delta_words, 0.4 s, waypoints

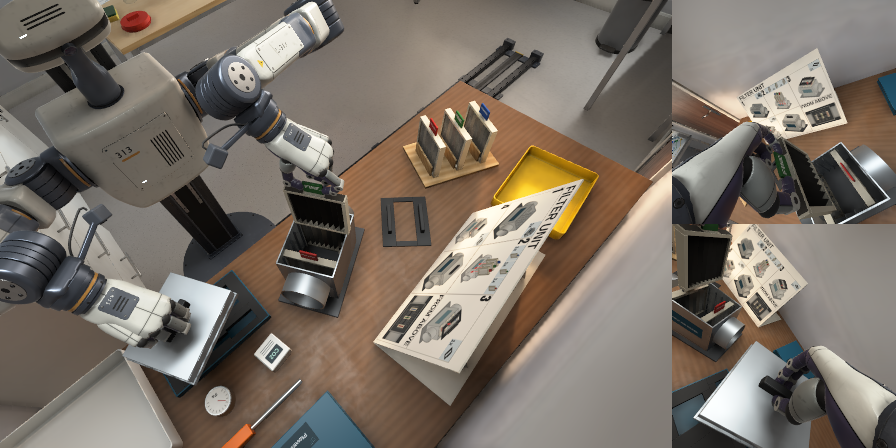R -326 567 162, 0 100 0, 95 0 -31, 10, tips 15 33 124, 24 58 125, 6 58 125, -10 43 56, -22 42 51. L -87 515 375, 0 100 0, -95 0 30, 21, tips 17 -22 106, 17 -70 108, 6 -45 63, -10 -42 56, -22 -42 51. Base. Camera 809, -8 86 51, 100 9 0

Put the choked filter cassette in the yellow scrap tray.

R right 1 up 1 away 2 tipaway 0 close 10t501512496i499494498m500494497r499499500l501499501 L right 1 away 2 tipaway 0 close 15t500495498i501506498m500500500r500500500l500500500 B499586481
